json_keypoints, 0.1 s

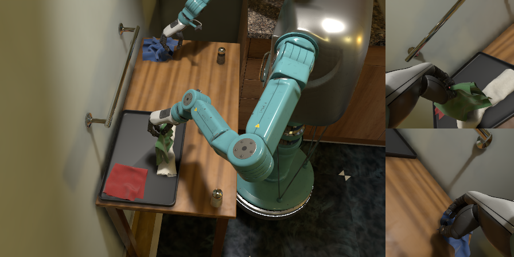R 579 -110 92, 0 0 -100, 89 45 0, 32, tips 15 24 124, 21 70 125, 4 70 125. L 422 375 151, 9 3 -100, -96 -25 -9, 0, tips 16 -40 124, 24 -54 125, 4 -54 125. Base. Camera 83 983 1107, 20 -56 -81, -94 -34 0
{"right": {"points": [579.0, -110.4, 212.2, 555.9, -121.9, 92.2, 601.9, -98.7, 92.2], "thumb": [15.4, 23.6, 124.4], "index": [21.2, 70.0, 125.3], "middle": [4.2, 70.2, 125.2]}, "left": {"points": [411.8, 372.1, 270.4, 412.5, 372.7, 150.0, 431.7, 377.8, 151.8], "thumb": [15.9, -40.1, 123.7], "index": [24.3, -54.2, 125.3], "middle": [3.8, -54.3, 125.1]}, "base": [0.0, 0.0, 0.000]}

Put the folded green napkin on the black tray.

{"right": {"points": [579.0, -110.4, 212.2, 555.8, -122.0, 92.3, 601.9, -98.8, 92.2], "thumb": [15.5, 23.4, 124.3], "index": [21.1, 69.7, 125.3], "middle": [4.2, 70.3, 125.1]}, "left": {"points": [426.9, 375.8, 261.5, 430.4, 377.4, 141.2, 449.6, 382.5, 143.5], "thumb": [17.9, -63.8, 113.1], "index": [20.1, -38.4, 118.2], "middle": [4.5, -47.2, 121.5]}, "base": [-0.1, 0.0, 0.000]}
